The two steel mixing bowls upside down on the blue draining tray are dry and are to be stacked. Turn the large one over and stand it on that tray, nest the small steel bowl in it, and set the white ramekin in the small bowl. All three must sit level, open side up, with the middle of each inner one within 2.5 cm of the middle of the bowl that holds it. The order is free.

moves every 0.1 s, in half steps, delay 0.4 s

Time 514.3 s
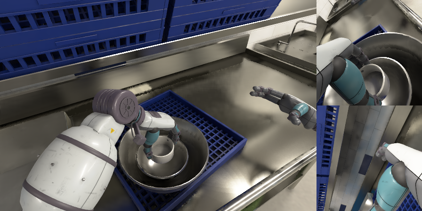C538 R592599376404477485482509598119t521456630i529660631m506661631e742629297 L497620349500600500421500439077t522492653i530393655m506395654e434605240

L503530503
L503538503
L504544501
L502544501
L500540500
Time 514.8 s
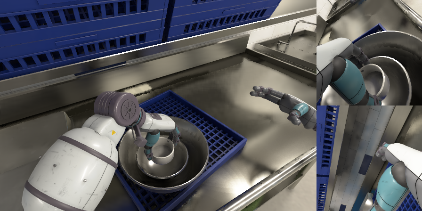C538 R593599376404477485482509598119t521456630i529660631m506661631e742629297 L498623350500600500421500439077t522492653i530393655m506395654e434605240

L500532500
L500526500
L501520498
L501516498t500479499i500513500m500507500e501492492
L500510500t500493500i500504500m500502500e501492498
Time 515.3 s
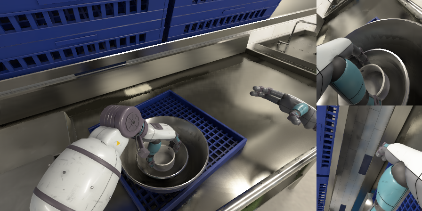C538 R593599376404477485482509598119t521456630i529660631m506661631e742629297 L498634350500600500421500439077t522492653i530393655m506395654e434606237

L500506500t500501500i500499500m500499500
hold
Li500499500m500499500
Lt501500500i500499500m500499500
Lt500502500i500497500m500497500
